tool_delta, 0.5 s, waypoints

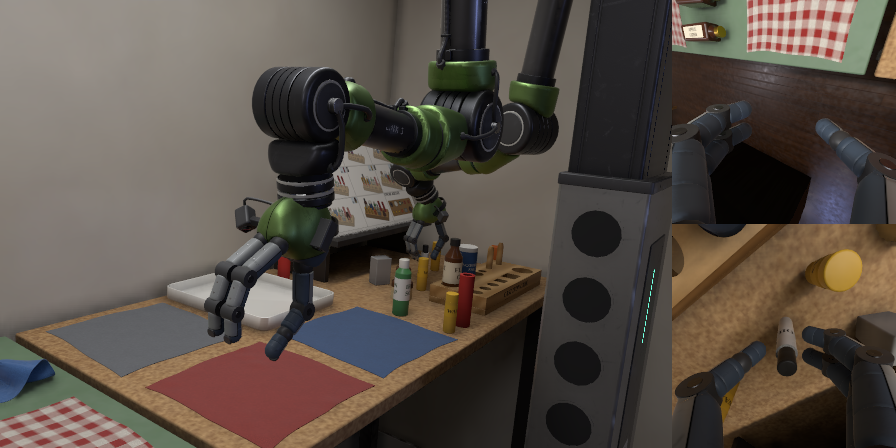R 255 352 1494, 0 100 0, -91 0 -40, 34, tips 0 -26 145, 12 25 146, -12 25 146. L -69 224 558, -32 86 -40, 53 52 67, 60, tips 0 39 145, 12 -38 146, -12 -38 146. Base. Camera 1226, 1 19 98, 100 -6 0

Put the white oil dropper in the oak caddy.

R500500502500500500491t500505500i500496500m500496500 L500500500500500500501t500500500i500500500m500500500 B500500500
